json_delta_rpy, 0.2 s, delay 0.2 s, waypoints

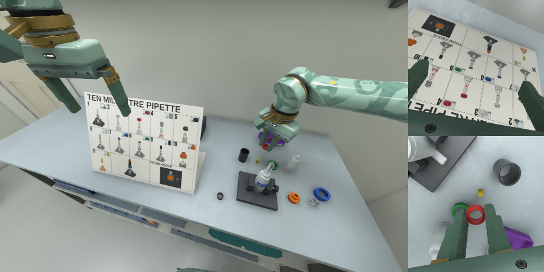R 522 -175 128, 2 0 -100, 70 71 1, 21. L 413 261 320, 0 0 -100, 1 100 0, 110. Base. Camera 186 8 485, 71 7 -70, 10 -99 0

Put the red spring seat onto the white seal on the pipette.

{"right": {"position": {"x": -74.5, "y": 14.1, "z": 64.6}, "rotation": {"roll": -0.7, "pitch": 0.4, "yaw": -0.4}, "grip": 0.00}, "left": {"position": {"x": 0.6, "y": 0.2, "z": -0.2}, "rotation": {"roll": 0.0, "pitch": -0.1, "yaw": 0.5}}, "base": {"forward": 0.2, "left": -0.1, "turn_left": 0.0}}
